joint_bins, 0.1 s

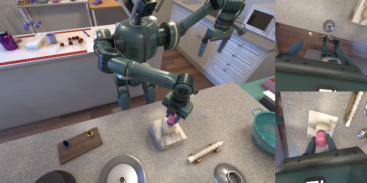R joints 107 5 -106 56 -67 87 113, 559 -23 187, 0 1 -100, 90 43 0, 33. L joints -18 133 44 104 134 -96 40, 365 267 357, 0 0 -100, 0 -100 0, 110. Torso joints 447. Base. Camera 808 -284 705, -64 24 -73, 34 94 1

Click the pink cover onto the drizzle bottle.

128 128 128 127 128 128 128 2 128 128 128 128 128 128 128 255 128 128 128 128
